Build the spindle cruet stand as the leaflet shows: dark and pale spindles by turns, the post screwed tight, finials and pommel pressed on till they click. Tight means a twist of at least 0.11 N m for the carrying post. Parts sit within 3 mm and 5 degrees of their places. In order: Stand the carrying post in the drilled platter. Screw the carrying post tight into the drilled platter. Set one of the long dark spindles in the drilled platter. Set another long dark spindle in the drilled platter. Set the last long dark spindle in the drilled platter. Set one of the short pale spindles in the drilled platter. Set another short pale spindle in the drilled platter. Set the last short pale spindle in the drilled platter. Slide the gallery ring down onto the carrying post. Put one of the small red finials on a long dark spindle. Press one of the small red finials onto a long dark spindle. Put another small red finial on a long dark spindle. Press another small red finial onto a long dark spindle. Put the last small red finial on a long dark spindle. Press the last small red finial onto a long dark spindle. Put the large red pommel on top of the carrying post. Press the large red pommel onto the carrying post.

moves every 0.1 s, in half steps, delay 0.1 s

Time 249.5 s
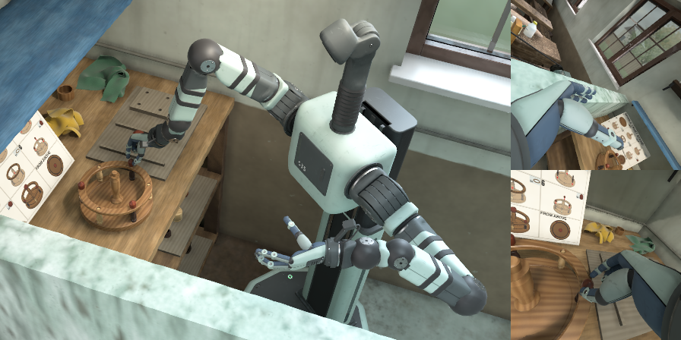C546 R441860601466590472438500579010t513523604i513554605m506537562r492534555e496751594 L539777468420490559560476576081t513510603i518411604m503411605r489410602e654808458

R499494501507502493500t500504500i500496500
R497498500507502490500t499504500i500496500
R500500500507500490500t499504500i500496500
R500500500508498491500t500504500i501496500
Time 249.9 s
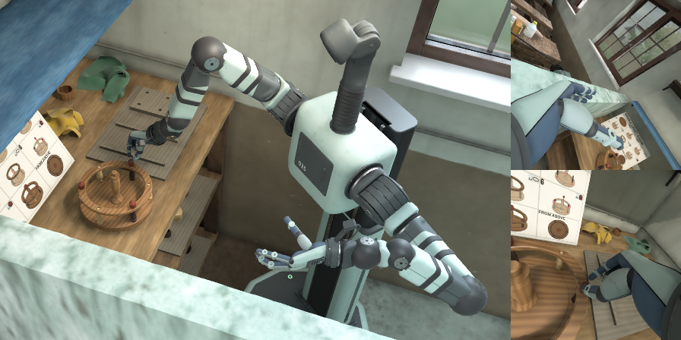C546 R441858601471593477439501579003t513528604i513549605m506537562r492534555e497750592 L539777468420490559560476576081t513510603i518411604m503411605r489410602e654808458

R501502501508500491500t500505500i500496500
R501506501t500505500i500495500
R500510503t500505500i500496500
R500512503t500503499
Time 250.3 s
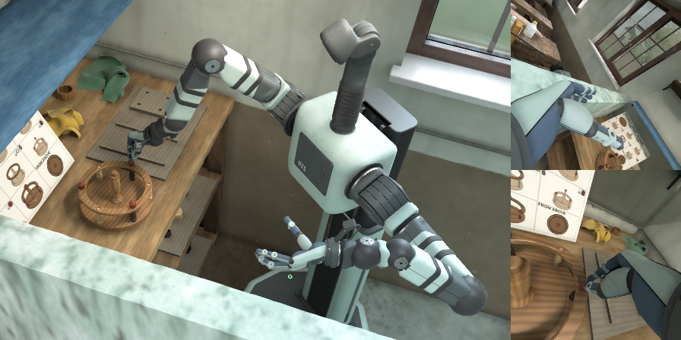C546 R442859601475595481439500579000t513532605i514545606m506537562r492534555e497751591 L539777468420490559560476576081t513510603i518411604m503411605r489410602e654808458

R500516503t500507497i501493497m500500498r500500499
R501520501m500500497r500500498
R501522501r500500497
R500522503m500500498
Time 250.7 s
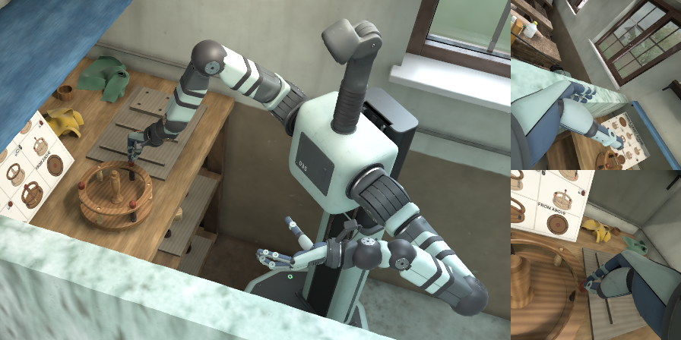C546 R441860601474595481439499579000t513532604i514545605m506537560r492534554e496752590 L540777468420489559560476576081t513510603i518411604m503411605r489410602e654808457

R500524503
hold
R501524501
hold
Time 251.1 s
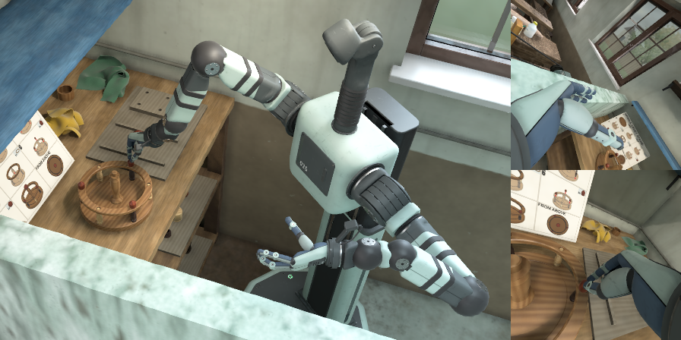C546 R441860601474595481439499579000t513532604i514545605m506537559r492534552e496753590 L540777468420489559560476576081t513510603i518411604m503411605r489410602e654808457

hold
R503506503t500507498m500500499r500501499
R503492503t500506498i501495498
R501492501496500502500t500502500i500498500m500499500r500499500
R504494501493500507500t500498500i500501500m500500501r500499501
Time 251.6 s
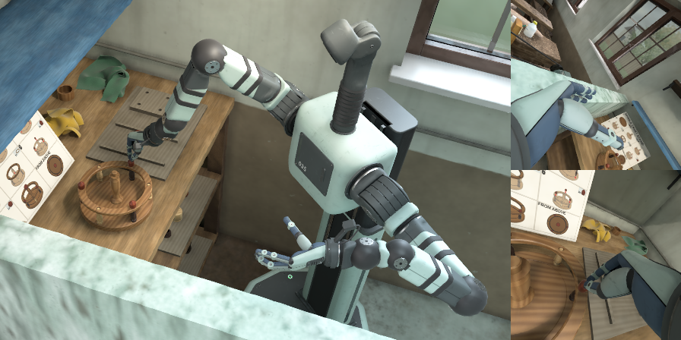C546 R441859601475595480439500579000t513534604i514543605m506537558r492534552e497751591 L539777468420490559560476576081t513510603i518411604m503411605r489410602e654808457

R506496503493500510500t500495500i499506500m500500502r500499502
R503498503492500512500t500492500i499509500m500500503r500500502
R503502503491500510500t500489500i499512500r500500502
R502502504492500509500t500490500i499510500r500500502
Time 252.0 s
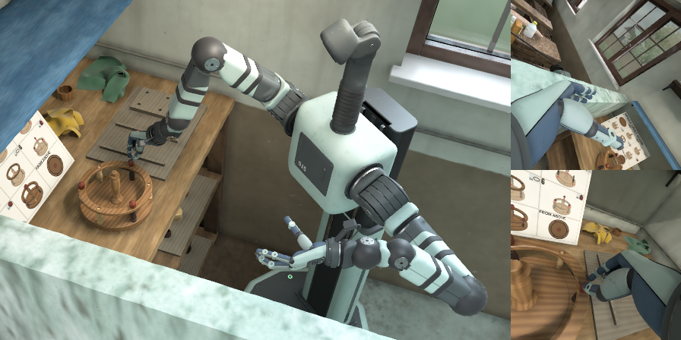C546 R442859601468591475439500579006t513526604i513552605m506537561r492534554e496751593 L539777468420489559560476576081t513510603i518411604m503411605r489410602e654808458

R500506503t500494500m500500501
R500514503
R501518501
R501518501i500501500
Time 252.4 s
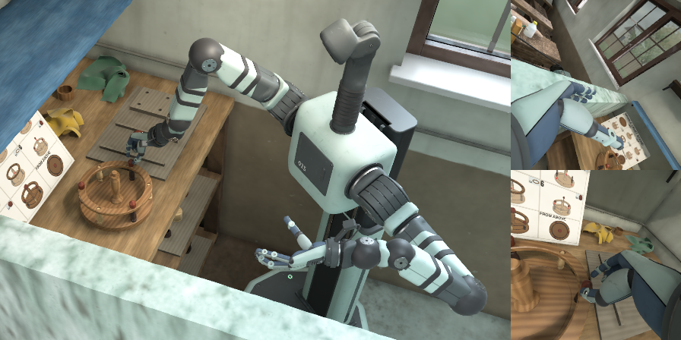C546 R442861601466590473439500579015t513520604i513558605m506537562r492533555e495753593 L539777468420490559560476576081t513510603i518411604m503411605r489410602e654808458

R501518501
R500516503
R500508503
hold
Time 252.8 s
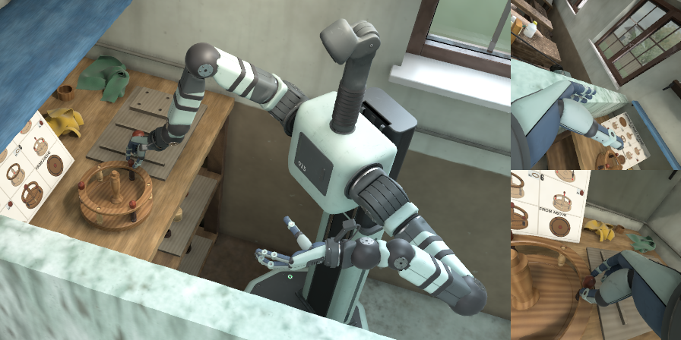C546 R441864601466590473439501579015t513520604i513559605m506537562r492533555e493756592 L539777468420490559560476576081t513510603i518411604m503411605r489410602e654808458

hold
R501500501t500501500i500499500
R501500501t500504500i500496500
hold
Rt500504500i500496500
Rt499503500i500496500
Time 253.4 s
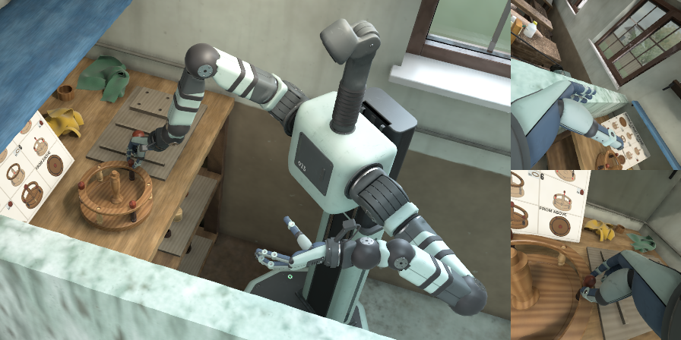C546 R442864601466590473439501579010t513523604i513555605m506537562r492533555e493756592 L539777468420490559560476576081t513510603i518411604m503411605r489410602e654808458

Rt499503500i500496500
Rt500499500i500499500
Rt501504499i501495498m499500499r500500499
Rt501509498i501491497m500500497r500500498
Rt501511497i502490497r500500497
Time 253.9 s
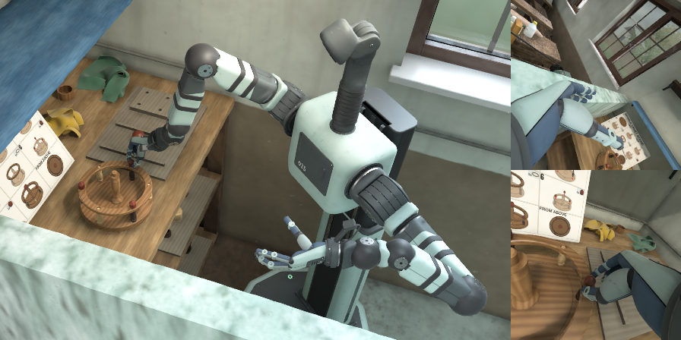C546 R442864601466590473439500579008t513524604i513552605m505537562r492534555e493756592 L539777468420490559560476576081t513510603i518411604m503411605r489410602e654808458

Rm500500497
Rt501511497i502490497m500500497r500500498
Ri501490497r500500498
Rm500500497r500500498
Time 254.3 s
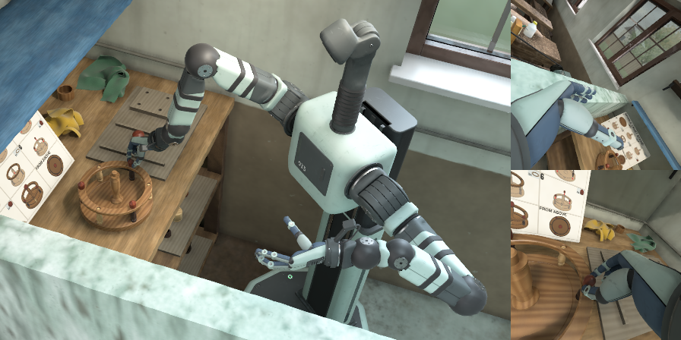C546 R442864601466590473439501579007t513525604i513552605m506537557r492534552e493756592 L539777468420490559560476576081t513510603i518411604m503411605r489410602e654808458

hold
Rm500500498r500500498
Rm500500498r500501498
R501498501
R501496501
Rm500501499r500501499
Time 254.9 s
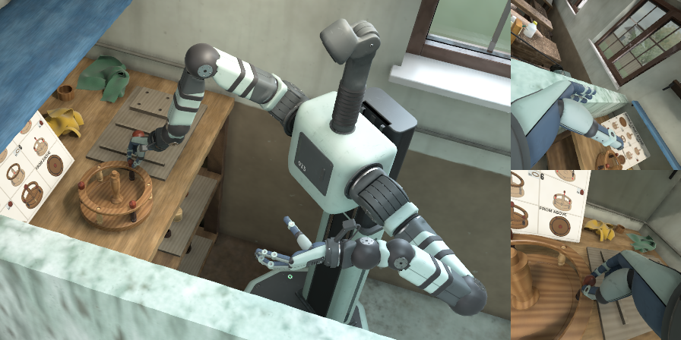C546 R442864601466590473439501579007t513525604i513552605m506537554r492534549e493756592 L539777468420490559560476576081t513510603i518411604m503411605r489410602e654808458

hold
hold
R500500503
R500502503t501508498i501492498r500501499
Rt500503499i500497499r500500499
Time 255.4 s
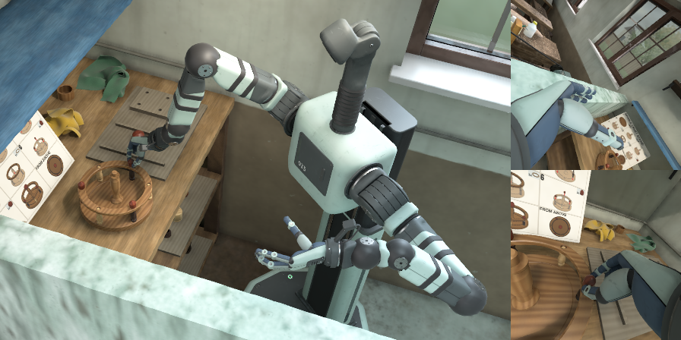C546 R441864601466590473439500579007t513525604i513553605m506538553r492536547e493756592 L539777468420490559560476576081t513510603i518411604m503411605r489410602e654808458

Rt500499500i500501500r500499500
Rr500499501
Rt500499500i500501500r500500501
Rt500499500i500501500
Rt500497500i500503500
Rt500497500
Ri500503500m500499502r500499502
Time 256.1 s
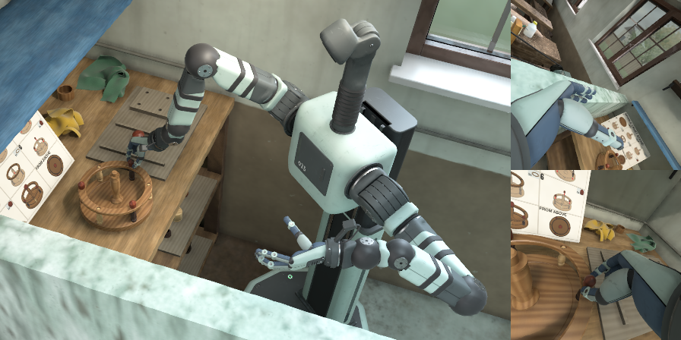C546 R441864601466590473439500579013t513521604i513556605m506538553r492535548e493756592 L539777468420490559560476576081t513510603i518411604m503411605r489410602e654808458

Ri500502500m500499505r500499504
Rt500499500m500499506r500499505
Ri500501500m500500506r500499505
Rm500500502r500500503
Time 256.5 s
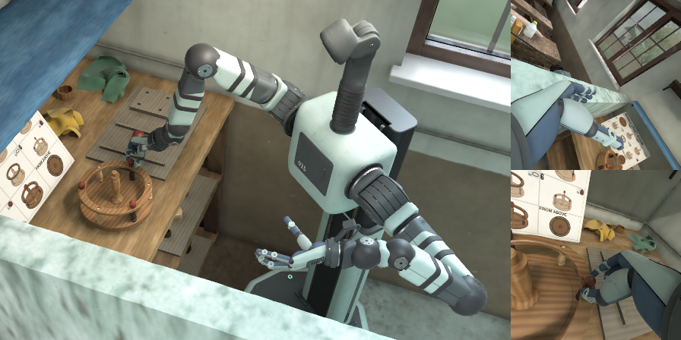C546 R441864601466590473439500579015t512520604i513559605m506537559r492534553e493756592 L539777468420490559560476576081t513510603i518411604m503411605r489410602e654808458

Rm500500502r500500502
Rm500500502
R503496503
R506478505
R507458510t500498500i500502500
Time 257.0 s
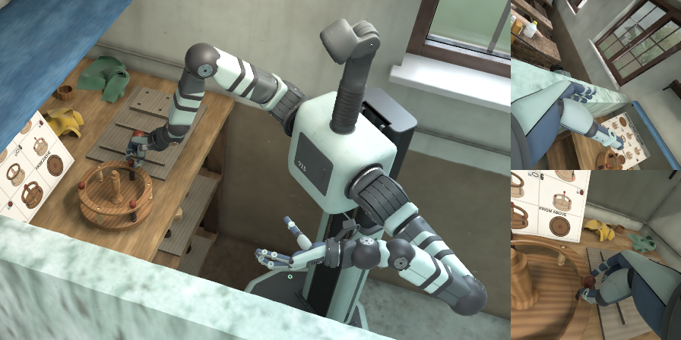C546 R442863601466590473439500579015t512520604i513559605m506537562r492534555e494754593 L539777468420490559560476576081t513510603i518411604m503411605r489410602e654808458

R507458531499496501500t500494500i500506500
R505474556499492501500t500491500i500509500
R502494578499488501500t500490500i500510500
R501508591499486499500
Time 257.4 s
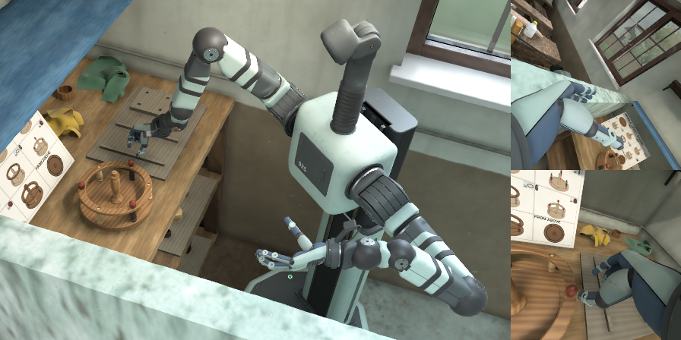C546 R443857611466590471435500576028t512512604i513568605m506537562r492534555e497749605 L539777468420489559560476576081t513510603i518411604m503411605r489410602e654808458

R503516598499486499500
R504518599499484501500
R504520596499482501500
R504520596499482501500
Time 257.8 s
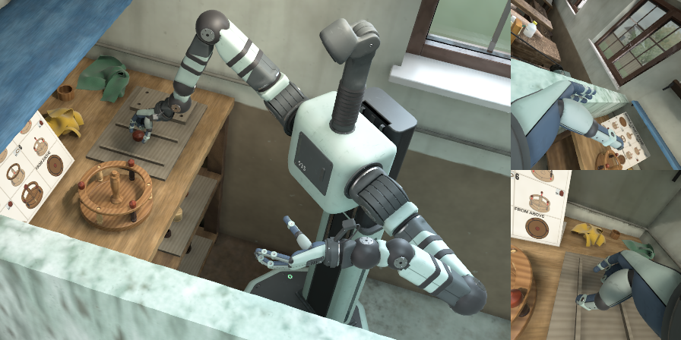C546 R443860632470589467427501568033t512508604i513571605m506537562r492534555e499752628 L539777469420490559560476576081t513510603i518411604m503411605r489410602e654808458

R504520590499484501500
R502520583499486501500
R503522571499488501500
R503522559499492501500
